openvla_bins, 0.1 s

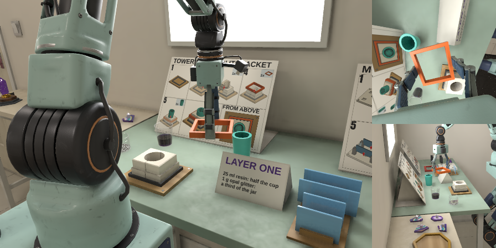R 73 4 806, 7 93 37, -20 37 -91, 98. Base. Camera 1230, -6 -93 -36

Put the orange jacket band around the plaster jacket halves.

109 130 126 128 138 132 163 128 128 128
